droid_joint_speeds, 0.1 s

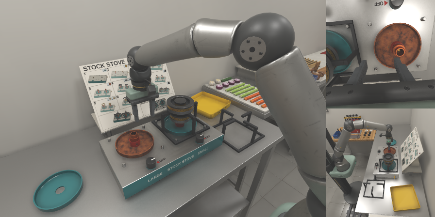R joints -22 31 -7 79 4 71 15, 591 173 195, -1 0 -100, 0 100 0, 58. Torso joints 495. Camera 63 417 569, 73 -46 -51, -54 -84 -2

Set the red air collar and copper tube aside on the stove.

[-0.20, 0.22, 0.05, 0.02, 0.00, -0.25, 0.24, 0.47, 0.000]
